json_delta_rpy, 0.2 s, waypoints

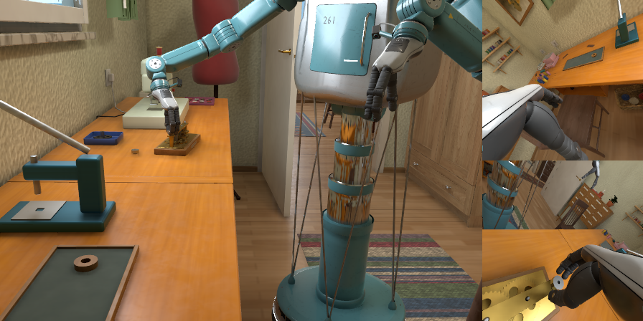R 395 -459 83, 1 1 -100, 27 96 1, 33, tips 15 23 125, 24 71 125, 6 71 125. L 407 319 269, 0 0 -100, -98 -20 0, 96, tips 15 12 123, 21 -106 124, 4 -106 125. Base. Camera 1171 758 413, -64 -71 -29, -75 66 2

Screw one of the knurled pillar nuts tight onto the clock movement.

{"right": {"position": {"x": -1.3, "y": -0.8, "z": 0.0}, "rotation": {"roll": -0.5, "pitch": 0.2, "yaw": 2.5}, "grip": 0.35, "thumb": {"thumb_x": 0.1, "thumb_y": 0.1, "thumb_z": 0.0}, "middle": {"middle_x": 0.0, "middle_y": -0.1, "middle_z": 0.0}}, "left": {"position": {"x": -0.4, "y": -0.2, "z": 0.4}, "rotation": {"roll": -0.1, "pitch": 0.0, "yaw": 0.0}}, "base": {"forward": 0.0, "left": -0.1, "turn_left": 0.0}}
